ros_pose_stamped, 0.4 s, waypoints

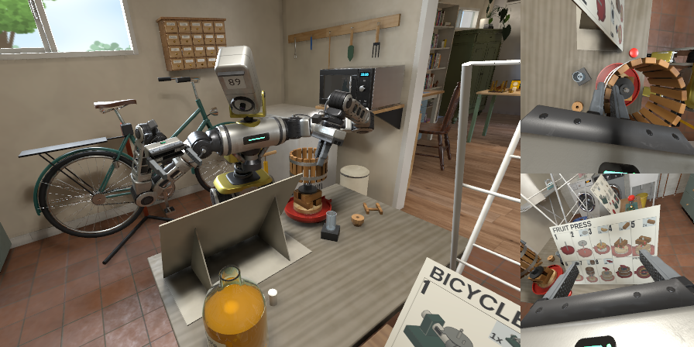R 305 -337 294, 85 34 -41, 35 -93 -3, 110. L 395 102 248, -1 -38 -93, -100 2 0, 12. Base. Camera 1083 -423 570, -84 37 -39, 43 90 -6
right_pose: {position: {x: 0.3045, y: -0.3369, z: 0.2944}, orientation: {x: -0.827, y: -0.142, z: -0.532, w: 0.111}}
right_gripper: {position: 0.1100}
left_pose: {position: {x: 0.3947, y: 0.1017, z: 0.2481}, orientation: {x: 0.686, y: -0.702, z: 0.133, w: 0.139}}
left_gripper: {position: 0.0120}
base: {forward: 0.0000, left: 0.0000, turn_left: 0.000}

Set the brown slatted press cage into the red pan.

left_pose: {position: {x: 0.3928, y: 0.0992, z: 0.1599}, orientation: {x: 0.687, y: -0.702, z: 0.129, w: 0.139}}
left_gripper: {position: 0.0009}
